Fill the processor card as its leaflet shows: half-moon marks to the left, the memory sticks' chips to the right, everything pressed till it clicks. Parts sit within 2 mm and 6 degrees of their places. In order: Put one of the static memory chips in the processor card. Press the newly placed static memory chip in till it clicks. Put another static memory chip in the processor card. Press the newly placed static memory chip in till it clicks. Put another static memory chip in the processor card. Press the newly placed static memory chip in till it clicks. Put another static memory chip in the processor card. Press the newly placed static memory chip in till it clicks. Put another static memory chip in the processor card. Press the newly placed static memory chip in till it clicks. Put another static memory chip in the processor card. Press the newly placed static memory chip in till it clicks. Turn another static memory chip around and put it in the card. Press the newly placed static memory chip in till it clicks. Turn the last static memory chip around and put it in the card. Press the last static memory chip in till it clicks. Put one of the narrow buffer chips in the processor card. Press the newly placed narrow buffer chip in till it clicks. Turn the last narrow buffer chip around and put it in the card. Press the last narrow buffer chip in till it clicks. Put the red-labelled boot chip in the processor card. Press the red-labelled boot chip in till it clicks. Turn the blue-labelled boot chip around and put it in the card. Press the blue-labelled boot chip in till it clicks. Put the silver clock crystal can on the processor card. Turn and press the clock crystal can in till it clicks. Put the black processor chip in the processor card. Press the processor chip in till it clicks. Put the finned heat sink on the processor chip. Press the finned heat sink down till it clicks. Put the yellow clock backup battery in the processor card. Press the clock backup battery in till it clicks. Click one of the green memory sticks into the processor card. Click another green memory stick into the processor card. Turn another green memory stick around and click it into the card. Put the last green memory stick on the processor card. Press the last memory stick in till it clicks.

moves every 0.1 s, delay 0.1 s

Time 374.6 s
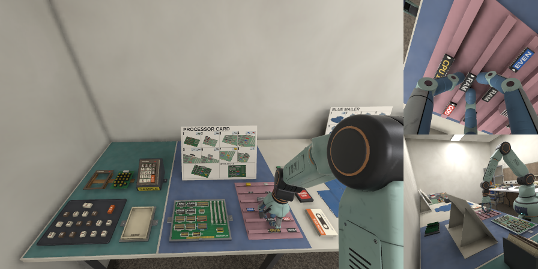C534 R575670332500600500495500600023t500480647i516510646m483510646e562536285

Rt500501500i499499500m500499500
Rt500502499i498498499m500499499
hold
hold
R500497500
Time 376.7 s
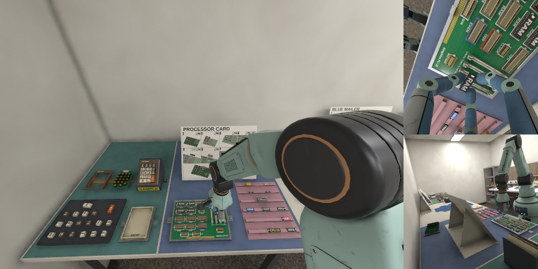C534 R515658333501600500495500600022t500480647i515510646m483510646e538532278

R443500500
R447500500
R454501501
R463505501
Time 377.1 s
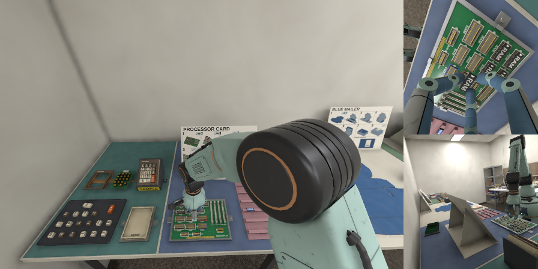C534 R490658333500600500495500600022t500480647i515510646m483510646e527537280

R473509500
R483510500
R491510500500500500500
R496508500
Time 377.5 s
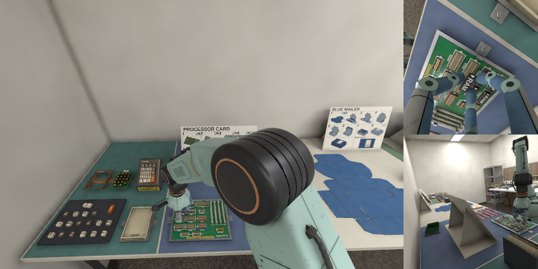C534 R477661333500600500495500600022t500480647i515510646m483510646e519542283

R499506500
hold
hold
hold
